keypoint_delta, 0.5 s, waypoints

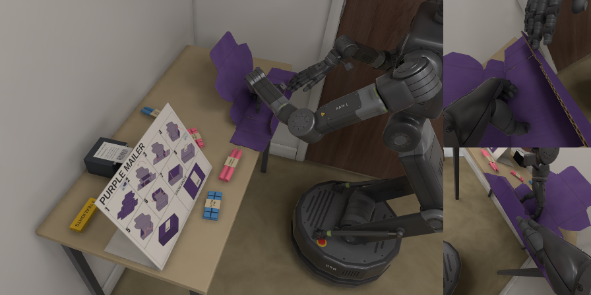R 403 926 1250, 3 100 0, -99 3 -13, 30, tips 56 104 75, 27 144 97, 4 154 102, -16 143 99, -40 123 85. L 171 973 1216, -2 100 0, -22 0 -98, 70, tips 15 -5 125, 21 -92 125, 4 -87 124, -12 -91 121, -28 -93 108. Base. Camera 1769, 1 71 70, 100 -1 0

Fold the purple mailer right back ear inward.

R505461598488492428497493455t500500500i500499500m501499500r499501500l500500500 L500519495500499492502501500t500501500i500502501m500497501r500500500l500500501 B500500500
